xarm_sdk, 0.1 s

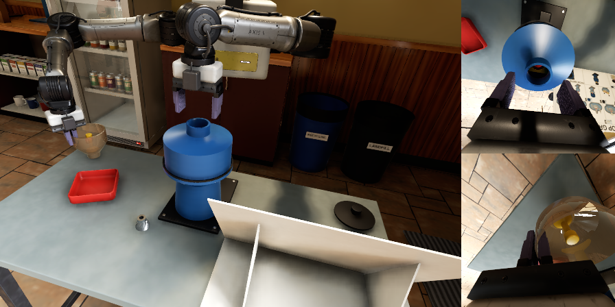R 415 -497 83, 0 1 -100, -68 74 0, 5. L 592 -56 306, 0 0 -100, 21 98 0, 76. Camera 1156 25 552, -84 0 -54, -4 100 6
right.set_servo_cartesian([414.5, -497.3, 83.5, 179.8, 0.4, -137.5])
right.set_gripper_position(47)
left.set_servo_cartesian([591.9, -55.6, 306.2, 179.9, -0.1, 167.7])
left.set_gripper_position(685)

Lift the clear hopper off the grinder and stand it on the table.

right.set_servo_cartesian([414.5, -497.3, 82.5, 179.9, 0.4, -137.5])
right.set_gripper_position(273)
left.set_servo_cartesian([592.3, -55.4, 290.2, 180.0, -0.1, 167.7])
